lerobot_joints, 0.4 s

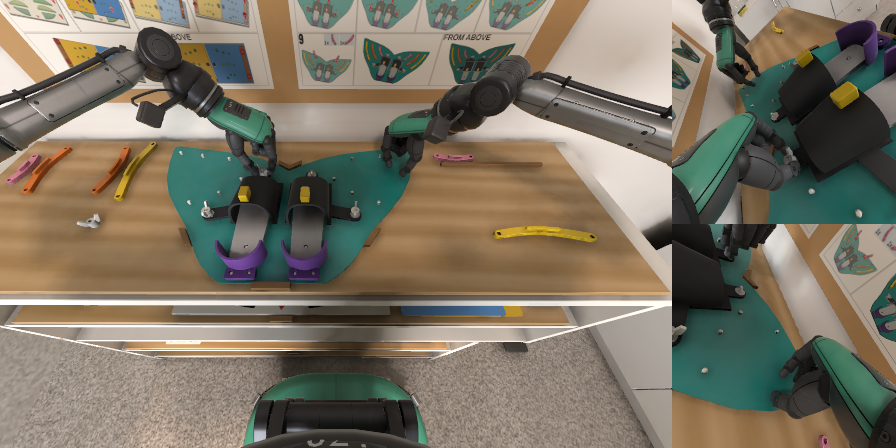R joints 91 54 -83 104 79 -53 6, 565 -126 31, 0 0 -100, 72 70 1, 10, tips 15 29 125, 15 65 126, 7 44 74, -10 40 66, -22 39 59. L joints 87 48 -74 85 111 -73 -59, 550 150 38, 0 0 -100, 1 100 0, 4, tips 22 -34 124, 16 -61 126, 7 -45 62, -10 -43 56, -22 -42 51. Torso joints 174. Base. Head 0 43. Camera 173 1 385, 57 0 -82, 0 -100 0
{"right_j1.pos": 91.2, "right_j2.pos": 54.1, "right_j3.pos": -82.6, "right_j4.pos": 103.9, "right_j5.pos": 79.3, "right_j6.pos": -52.7, "right_j7.pos": 6.4, "right_grip.pos": 10, "right_thumb_x.pos": 14.7, "right_thumb_y.pos": 29.2, "right_thumb_z.pos": 124.7, "right_index_x.pos": 14.9, "right_index_y.pos": 64.6, "right_index_z.pos": 125.8, "right_middle_x.pos": 6.6, "right_middle_y.pos": 43.9, "right_middle_z.pos": 74.0, "right_ring_x.pos": -9.7, "right_ring_y.pos": 40.0, "right_ring_z.pos": 66.2, "right_little_x.pos": -21.6, "right_little_y.pos": 39.4, "right_little_z.pos": 59.0, "left_j1.pos": 87.5, "left_j2.pos": 48.2, "left_j3.pos": -74.0, "left_j4.pos": 85.4, "left_j5.pos": 110.6, "left_j6.pos": -73.3, "left_j7.pos": -59.0, "left_grip.pos": 4, "left_thumb_x.pos": 21.6, "left_thumb_y.pos": -34.3, "left_thumb_z.pos": 124.3, "left_index_x.pos": 16.2, "left_index_y.pos": -60.8, "left_index_z.pos": 125.8, "left_middle_x.pos": 6.9, "left_middle_y.pos": -45.2, "left_middle_z.pos": 62.3, "left_ring_x.pos": -10.0, "left_ring_y.pos": -43.2, "left_ring_z.pos": 55.7, "left_little_x.pos": -21.9, "left_little_y.pos": -41.6, "left_little_z.pos": 51.3, "t1.pos": 173.6, "forward.pos": 0.0, "left.pos": 0.0, "turn_left.pos": 0.0, "pan.pos": 0.0, "tilt.pos": 42.9}

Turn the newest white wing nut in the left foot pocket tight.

{"right_j1.pos": 90.9, "right_j2.pos": 54.0, "right_j3.pos": -82.8, "right_j4.pos": 103.6, "right_j5.pos": 79.2, "right_j6.pos": -52.5, "right_j7.pos": 6.2, "right_grip.pos": 12, "right_thumb_x.pos": 14.2, "right_thumb_y.pos": 28.2, "right_thumb_z.pos": 124.7, "right_index_x.pos": 13.9, "right_index_y.pos": 64.6, "right_index_z.pos": 125.9, "right_middle_x.pos": 6.5, "right_middle_y.pos": 43.8, "right_middle_z.pos": 74.0, "right_ring_x.pos": -9.8, "right_ring_y.pos": 40.3, "right_ring_z.pos": 66.0, "right_little_x.pos": -21.4, "right_little_y.pos": 39.4, "right_little_z.pos": 59.1, "left_j1.pos": 88.2, "left_j2.pos": 54.6, "left_j3.pos": -76.6, "left_j4.pos": 95.7, "left_j5.pos": 102.6, "left_j6.pos": -61.0, "left_j7.pos": -35.2, "left_grip.pos": 11, "left_thumb_x.pos": 20.3, "left_thumb_y.pos": -29.1, "left_thumb_z.pos": 124.3, "left_index_x.pos": 15.7, "left_index_y.pos": -66.4, "left_index_z.pos": 125.5, "left_middle_x.pos": 6.9, "left_middle_y.pos": -44.2, "left_middle_z.pos": 66.8, "left_ring_x.pos": -10.0, "left_ring_y.pos": -40.7, "left_ring_z.pos": 58.2, "left_little_x.pos": -21.9, "left_little_y.pos": -40.1, "left_little_z.pos": 53.8, "t1.pos": 174.2, "forward.pos": -0.1, "left.pos": 0.0, "turn_left.pos": 0.0, "pan.pos": 0.0, "tilt.pos": 42.7}
